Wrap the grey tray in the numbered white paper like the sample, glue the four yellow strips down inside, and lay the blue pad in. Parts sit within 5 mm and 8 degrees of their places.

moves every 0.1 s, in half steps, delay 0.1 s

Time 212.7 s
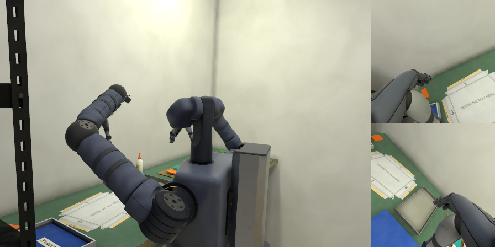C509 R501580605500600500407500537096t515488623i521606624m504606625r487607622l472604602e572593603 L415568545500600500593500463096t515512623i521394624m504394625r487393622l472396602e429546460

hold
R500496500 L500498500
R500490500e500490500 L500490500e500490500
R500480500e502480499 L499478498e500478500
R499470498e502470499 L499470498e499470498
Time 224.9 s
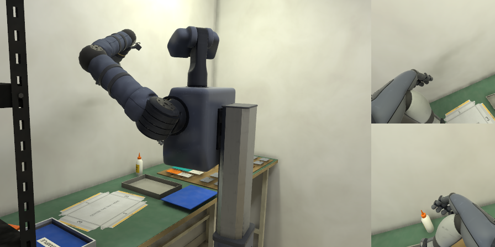C509 R471599675425555463451490586069t515505625i521589625m504589625r488590622l472592608e581573620 L418510591500600500589500454096t515512623i521394624m504394625r487393622l472396602e425489504

R461584534480516522500
R461582534480516522500
R463576529482514521500
R468568524485512518500
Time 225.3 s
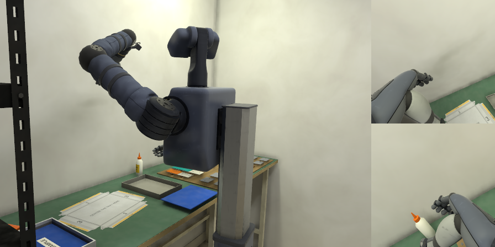C509 R461618683412533466463496593069t515505625i521589625m504589625r488590622l472592608e558595613 L418510591500600500589500454096t515512623i521394624m504394625r487393622l472396602e425489504

R475552519488510515500
R484536514492508509500
R492518507497504503500
R499504503498502501500
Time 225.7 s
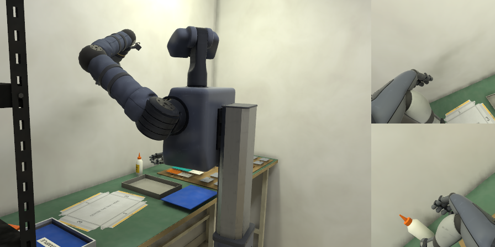C509 R456626687408524469468500595069t515505625i521589625m504589625r488590622l472592608e548600611 L418510591500600500589500454096t515512623i521394624m504394625r487393622l472396602e425489504

hold
R502500499
R497500499
R488502496
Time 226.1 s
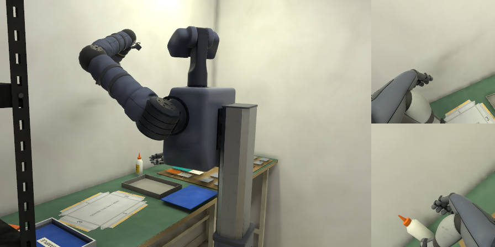C509 R456626687408524469469500595069t515505625i521589625m504589625r488590622l472592608e547600611 L418510591500600500589500454096t515512623i521394624m504394625r487393622l472396602e425489504

R478502491
R466504488
R457506485
R454510484
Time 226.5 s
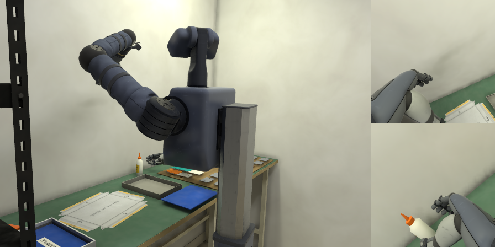C509 R451627685408524469469500595069t515505625i521589625m504589625r488590622l472592608e544600611 L418510591500600500589500454096t515512623i521394624m504394625r487393622l472396602e425489504

R454508484
R457508485
R462506487t500503500i500495500m500496500r500496500l500494501
R471506489t500504500m500495500r500495500
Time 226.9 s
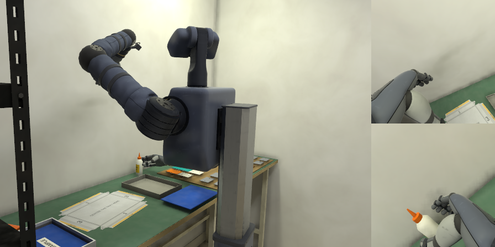C509 R440629681408524469469500595067t515505625i521588625m504588625r488589622l472590609e536602610 L418510591500600500589500454096t515512623i521394624m504394625r487393622l472396602e425489504

R480504492i500495500m500495500r500495500l500495500
R490502495t500504500i500497500m500497500r500496500
R497500499t500500499i500499500m500499500r500498500
Rt500506500i500496500m500498500
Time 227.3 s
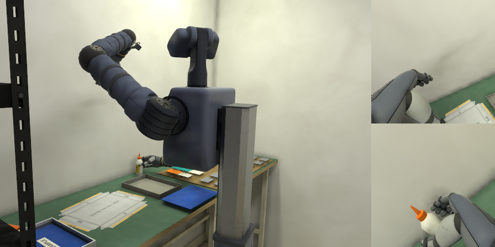C509 R437630680408524469469500595058t515510624i521583625m504583625r488583622l472585609e534602609 L418510591500600500589500454096t515512623i521394624m504394625r487393622l472396602e425489504

Rt500502500m500497500r500497500l500496500
Rt500505500i500495500m500495500r500495500l500494500
Rt500504500i500495500m500495500r500495500l500494500
Rt500504500i500495500m500495500r500495500l500494500
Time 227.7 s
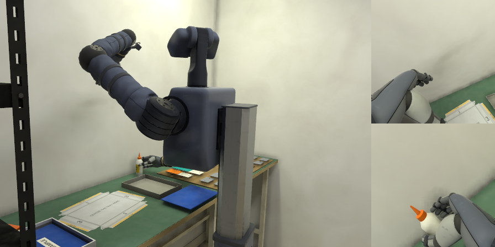C509 R437630680408524469469500595050t515514624i521578625m504579625r488579622l472580609e534602609 L418510591500600500589500454096t515512623i521394624m504394625r487393622l472396602e425489504

Rt500504500i500495500m500495500r500495500l500494500
Rt500504500i500495500m500495500r500495500l500494500
Rt500504500i500495500m500495500r500495500l500494500
Rt500504500i500495500m500495500r500495500l500495500
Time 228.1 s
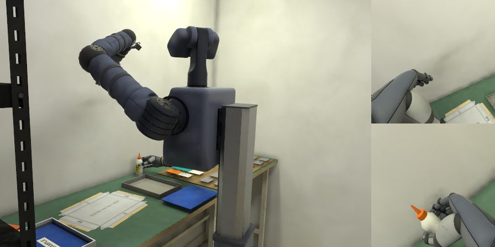C509 R437630680408524469469500595038t515518624i521571625m504572625r488572622l472571609e534602609 L418510591500600500589500454096t515512623i521394624m504394625r487393622l472396602e425489504

Rt500499500i500499500m500495500r500495500l500495500
Rt500505499i500498499m500499499r500494500l500498500
Rt501518496i500493498m500498498r500496500
Rt502529493i500487497m500495498r500497499
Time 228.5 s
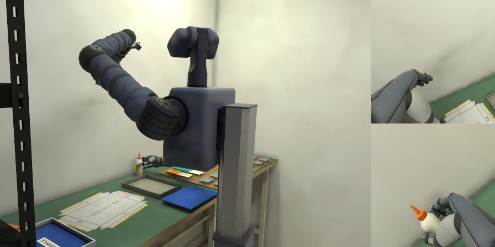C509 R437630680408524469469500595036t515518624i521569625m504570625r488568622l472567609e534602609 L418510591500600500589500454096t515512623i521394624m504394625r487393622l472396602e425489504

Rt502529492i499486496m500493498r500495498
Rt501528492i499484496m500492498l501499500
hold
Ri500483496r501496499
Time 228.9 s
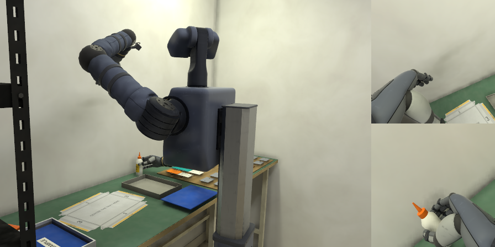C509 R437630680408524469469500595032t516522624i521569625m504569625r487568622l473567609e534602609 L418510591500600500589500454096t515512623i521394624m504394625r487393622l472396602e425489504

Rl500499500
R500496500
R499476498502500499500e520492510
R496454493505498496500
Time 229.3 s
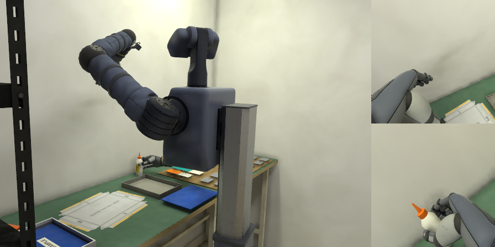C509 R437629680408524469469500595032t516522624i521569626m504569625r488568622l473566609e535602609 L418510591500600500589500454096t515512623i521394624m504394625r487393622l472396602e425489504

R488454477513494489500
R478466461521492482500
R474480454525490479500
R471490453526488478500
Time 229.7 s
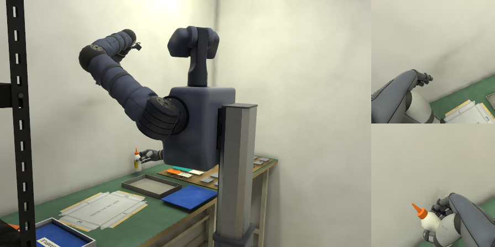C509 R433621673413539469463491592032t516522624i521569626m504569625r488568622l473566609e545596616 L418510591500600500589500454096t515512623i521394624m504394625r487393622l472396602e424488504

R473498452527488480500
R475496451528488482500t500528492i499484495
R475494451528488484500
R476494453529488486500
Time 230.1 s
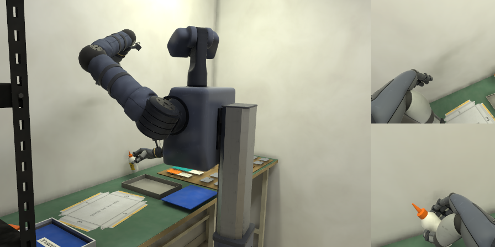C509 R428621664422556471453480586032t516522624i521568625m504569625r488568622l473566609e548592621 L418510591500600500589500454096t515512623i521394624m504394625r487393622l472396602e424488504

R476496453532488487500
R476496453532486489500
R478496453530486490500
R478496453530484490500
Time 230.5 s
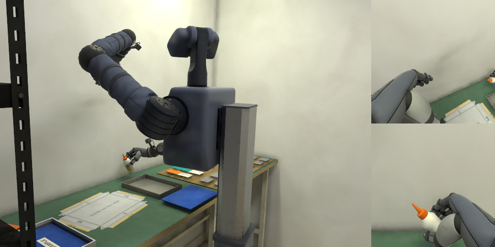C509 R423621654431569479443466575032t515522624i520568625m504569625r488568622l473566609e545596617 L418510591500600500589500454096t515512623i521394624m504394625r487393622l472396602e424488504

R477498451531484492500
R477496451531484492500
R476496449531482492500
R477498451531482492500
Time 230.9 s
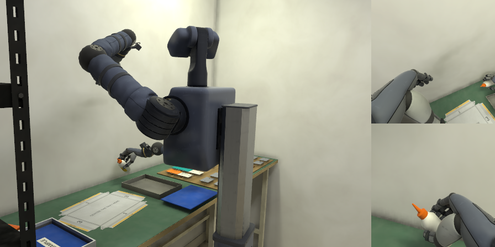C509 R417621642439578489431453555032t515522624i520568625m504569625r488568622l473566609e541599614 L418510591500600500589500454096t515512623i521394624m504394625r487393622l472396602e424488504

R480500454529482492500
R480498454529482492500
R482498453528482490500t499528491
R482498453528482490500
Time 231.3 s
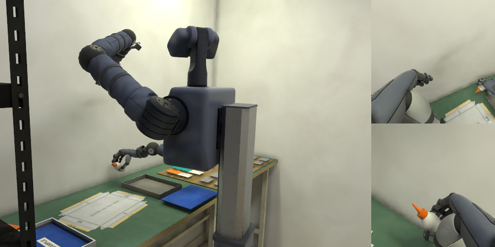C509 R413621634445583499422449536032t515522624i520568625m504569625r488568622l473566609e538599614 L418510591500600500589500454096t515512623i521394624m504394625r487393622l472396602e424488504

R481496458529482492500
R483498461531484492500
R484498465530484490500
R485498467530484490500
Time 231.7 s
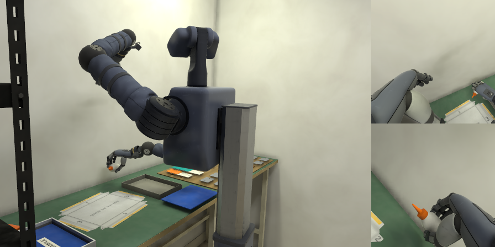C509 R409621625450586512415449514032t515522624i520568625m504569625r488568622l473566609e534599614 L418510591500600500589500454096t515512623i521394624m504394625r487393622l472396602e424488504

R483500470530484490500
R484500472530486490500
R484498478531488492500
R485500482532488494500
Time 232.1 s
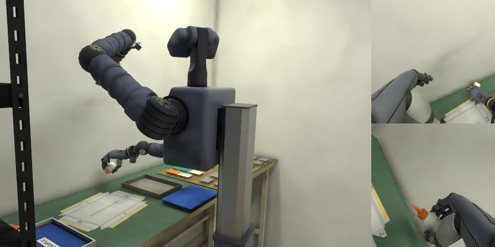C509 R405621619455585529411456490032t515522624i520568625m504569625r488568622l473566609e528598615 L418510591500600500589500454096t515512623i521394624m504394625r487393622l472396602e424488504

R485500486533488493500
R485502488534490495500
R484508491535492497500
R482516491535492497500
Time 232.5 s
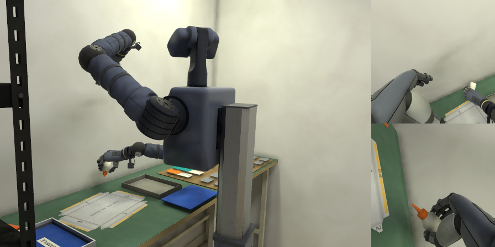C509 R402622617456577547410465473032t515522624i520568625m504569625r488568622l473566609e523598614 L418510591500600500589500454096t515512623i521394624m504394625r487393622l472396602e424488504

R482524496534492499500
R482532498533492504500
R484536497531494504500
R486532496528496503500
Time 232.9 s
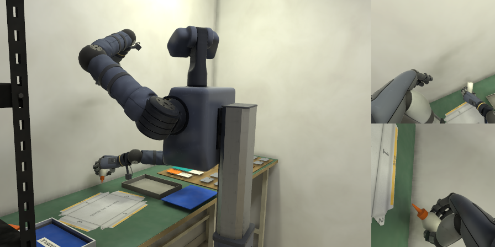C509 R397628617453563562412473460032t515522624i520568625m504569625r488568622l473566609e520601608 L418510591500600500589500454096t515512623i521394624m504394625r487393622l472396602e424488504

R489526499522496501500
R492518501515496501500
R496508499509498501500
hold
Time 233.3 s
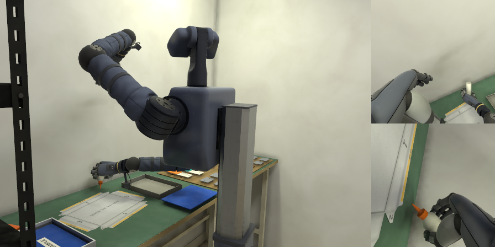C509 R395632617451554568413478455032t515522624i520568625m504569625r488568622l473566609e519603604 L418510591500600500589500454096t515512623i521394624m504394625r487393622l472396602e424488504

R502500499t501527492m501493498
hold
R502500499
R503512497503500501500
R504522494505502503500
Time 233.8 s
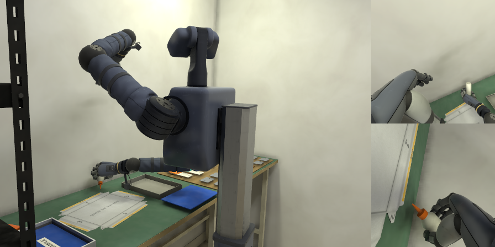C509 R396633617450553569414478455032t515522624i521568625m505569625r488568622l473566609e519604603 L418510591500600500589500454096t515512623i521394624m504394625r487393622l472396602e424488504

R500522487e498512475
R491514480
R480508460
R473502444
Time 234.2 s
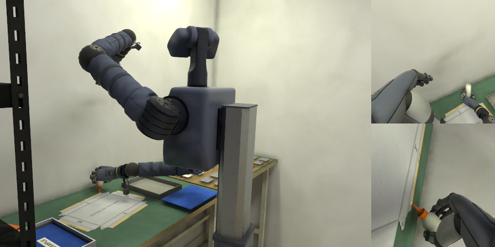C509 R395636614451552570413478455032t515522624i521568625m505569625r488568622l473566609e519606599 L418510591500600500589500454096t515512623i521394624m504394625r487393622l472396602e424488504

R470498436
R470498436
R470500436
R470500436
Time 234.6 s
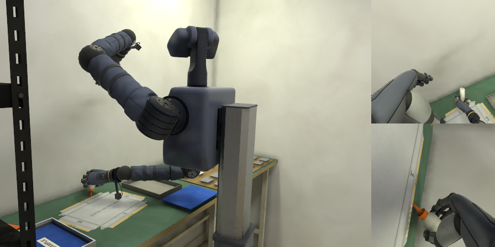C509 R388637600451552570413478455032t515522624i521568625m505569625r488568622l473566609e512608589 L418510591500600500589500454096t515512623i521394624m504394625r487393622l472396602e424488504

R470498436
R471498438
R470498436e465492465
R470500436e460486482
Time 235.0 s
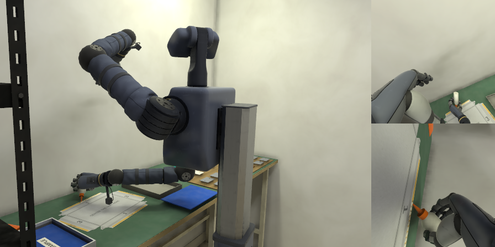C509 R381637586451552570413478456032t515522624i521568625m505569625r488568622l473566609e505608578 L418510591500600500589500454096t515512623i521394624m504394625r487393622l472396602e424488504

R471500438e457482491
R471500438e455478492
R471498438e453474491
R471498440e452472489
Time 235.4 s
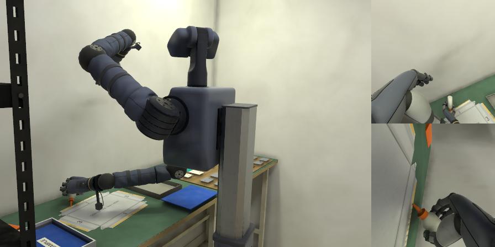C509 R374637572451552570413478456032t515522624i521568625m505569625r488568622l473566609e495604575 L418510591500600500589500454096t515512623i521394624m504394625r487393622l472396602e424488504

R478492455e460476494
R487486467500498500500e472480503
R499488458500490500500e484486516
R508492442500480500500e489490525
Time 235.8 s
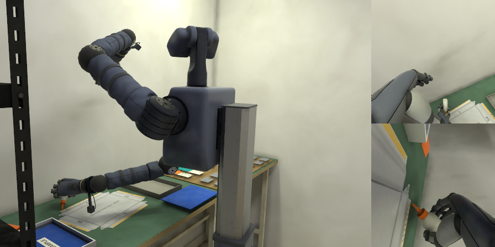C509 R370635561449552568415478453032t515522624i521568625m505569625r488568622l473566609e486598575 L418510591500600500589500454096t515512623i521394624m504394625r487393622l472396602e424488504

R512496437500478500500e490488527
R512498435500478500500i500484495m500494499r500495498e484484522
R509502434500476500500e479480518
R507504439500478500500e477480514
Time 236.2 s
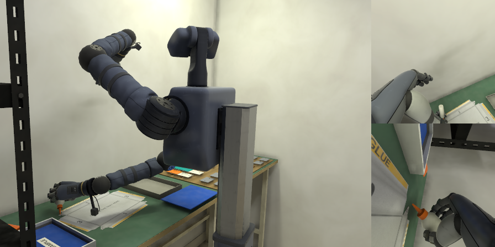C509 R371634548439552560423478440032t515522624i521568625m504569625r487568622l473566609e484596579 L418510591500600500589500454096t515512623i521394624m504394625r487393622l472396602e424488504

R505502465500488500500e485488507
R502500489499496498500
hold
hold
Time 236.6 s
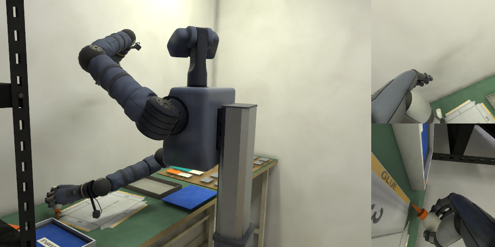C509 R372635541434552555428478434032t515522624i521568625m504569626r487568621l473566609e481593580 L418510591500600500589500454096t515512623i521394624m504394625r487393622l472396602e424489504

hold
R501500497e493492504
R509506495e494492506
R520510491e502500506
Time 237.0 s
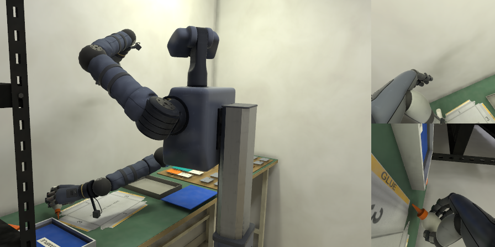C509 R372635541434552555428478434032t515522624i521568625m504569626r487568621l473566609e480593581 L418510591500600500589500454096t515512623i521394624m504394625r487393622l472396602e424488504

R536508482e515512508
R550502475
R560500471
R560498471500500500500
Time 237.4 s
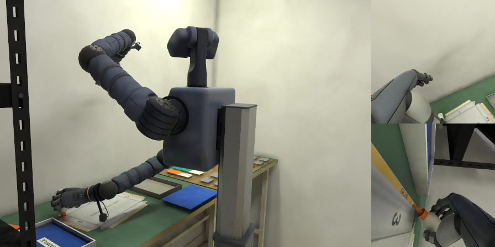C509 R381637536434552555428478434032t515522624i521568625m504569626r487568621l473566609e483595582 L418510591500600500589500454096t515512623i521394624m504394625r487393622l472396602e424489504

R557500470
R556500473
R556500473
R558500472
